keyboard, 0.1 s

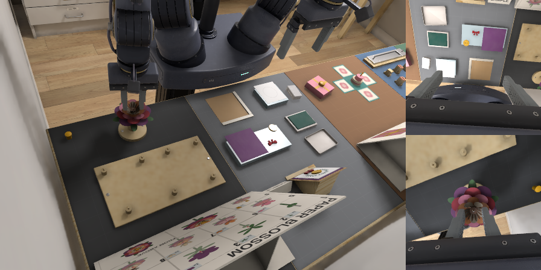R -71 566 526, 1 100 0, -97 1 -24, 30. L 317 369 600, 0 100 0, -88 0 -48, 110. Base. Camera 677, 16 77 62, 98 -20 0

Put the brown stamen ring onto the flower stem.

R> d1 s1 z10
